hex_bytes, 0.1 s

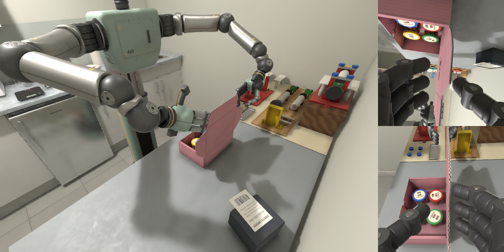R 18 327 487, 57 48 66, 76 -2 -64, 26, tips 0 -22 145, 23 21 146, 0 21 146, -23 21 146. L 252 412 740, -56 56 -62, 77 5 -64, 27, tips 0 23 145, 23 -21 147, 0 -21 147, -23 -21 146. Base. Camera 613, -2 59 80, 100 4 0

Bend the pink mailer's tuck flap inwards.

7FF81C80D7F080F816CB280080080080080080080080080080080080080682080C81C7F883AC9A800800800800800800800800800800800800800800800
